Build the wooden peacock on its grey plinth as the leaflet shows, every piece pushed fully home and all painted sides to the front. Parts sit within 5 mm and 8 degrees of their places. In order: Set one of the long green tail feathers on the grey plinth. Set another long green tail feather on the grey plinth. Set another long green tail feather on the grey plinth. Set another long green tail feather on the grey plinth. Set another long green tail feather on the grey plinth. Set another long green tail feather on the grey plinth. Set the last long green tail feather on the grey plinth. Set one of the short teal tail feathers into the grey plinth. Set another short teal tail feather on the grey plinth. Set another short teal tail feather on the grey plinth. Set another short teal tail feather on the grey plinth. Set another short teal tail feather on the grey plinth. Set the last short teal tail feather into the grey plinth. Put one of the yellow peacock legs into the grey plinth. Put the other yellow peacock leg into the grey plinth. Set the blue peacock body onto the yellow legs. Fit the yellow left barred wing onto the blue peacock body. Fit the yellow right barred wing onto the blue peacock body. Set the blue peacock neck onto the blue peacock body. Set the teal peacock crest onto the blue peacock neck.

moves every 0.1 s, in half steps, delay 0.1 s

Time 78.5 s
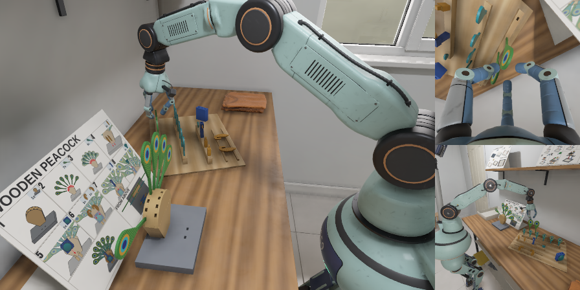C531 R450591459486598514404490474033t500476646i521512646m479512647e528514400

hold
hold
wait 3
R500506500t500504500i496498500m504498500
R500514500
R500528500t500504500i496498500m505498500
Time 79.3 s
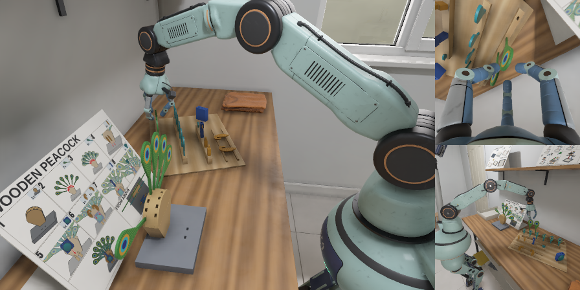C531 R450592458486598514404490474029t500477646i520511646m480511647e527515400

R500534500t500504500i496498500m505497500
R498530499t500504500i496498500m504497500
R498518499t500504500i496498500m505497500
R500510500t500504500i496497500m505497500
Rt500504500i496497500m505497500
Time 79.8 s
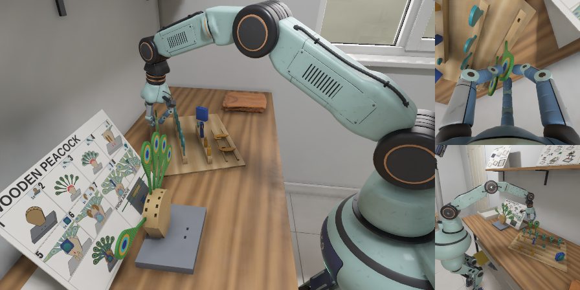C531 R449599458486598514404490474016t500484646i514508646m487507647e526517400

Rt500504500i496497500m505497499
Rt500504500i496498500m505497499
Rt500499500i495498500m503499500
Ri495497500m500500499
Ri495496500m499500500
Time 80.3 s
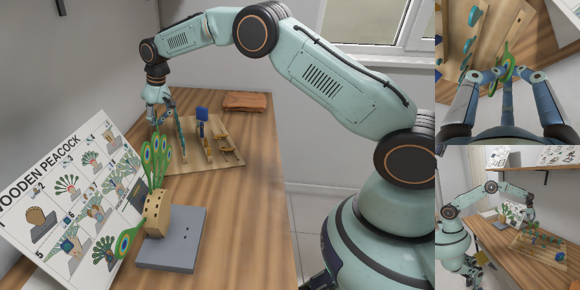C531 R449599458486598514404490474006t500486647i509506647m492505647e526517400

Rt500502500i498498499m502498499
Rt500512494i487492490m515491491
Rt500522488i476486479m527485480
Rt500528482i469482470m532481470
Rt500526483
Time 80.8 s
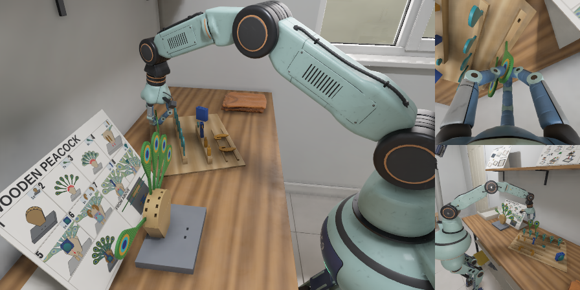C531 R449599458486598514404490474000t500488646i505503646m495504645e526517400

hold
hold
R500486500
R500470500
R502456499
R507446496
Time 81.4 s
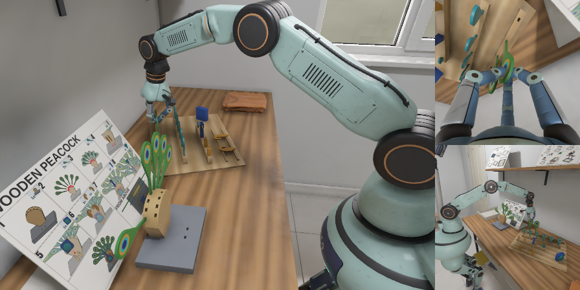C531 R450595458486598514404490474000t500489645i505503646m495504645e527515400

R521430485502500501500
R535420467506502500500
R544416442509506498500
R547420420511506497500
R546426407515508498500
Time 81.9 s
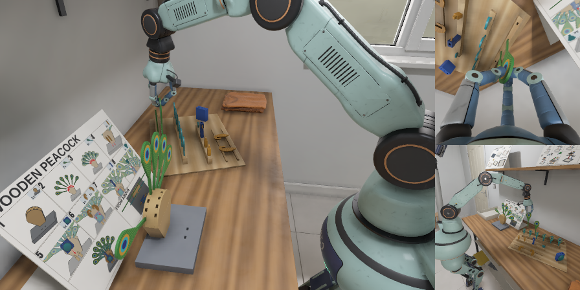C531 R458575449486597520403491476000t500489645i505503645m495504645e538494387

R543430398515508498500
R540436393516508496500
R537440390518510497500
R531448388518510497500
R528454385518510497500
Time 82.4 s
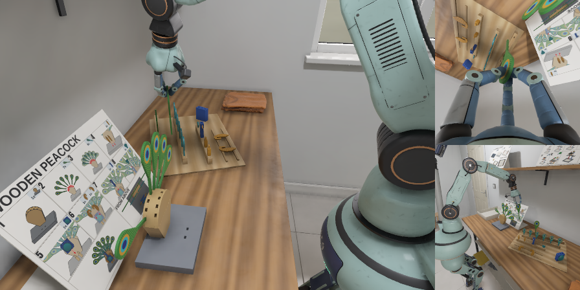C531 R469557422488593536402494483000t500489645i505503645m495504645e555477367

R523460380520510497500
R519466374520510497500
R510478374520510497500
R503490371521512498500
R495502371521512498500
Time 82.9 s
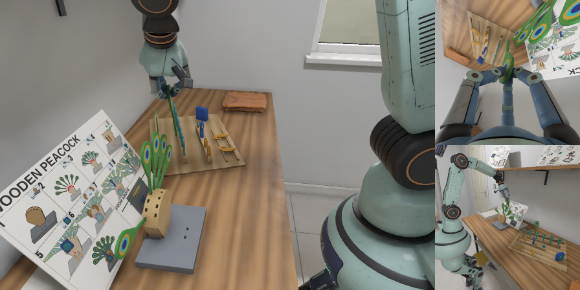C531 R474548389493585553400497491000t500489645i505503645m495504645e561473355

R487512369521512498500
R479524373521512498500
R474534376521510498500
R469544380520510497500
R463552387520510497500
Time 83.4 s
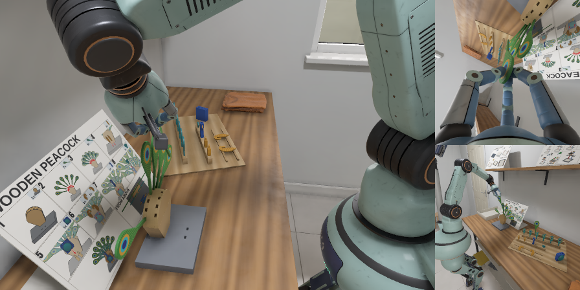C531 R470553356500572569400499501000t500489645i505503645m495504645e544484340

R458560396519510499500
R457568406517508499500
R460578432515506500500
R468584461512506502500
R480566490508504500500
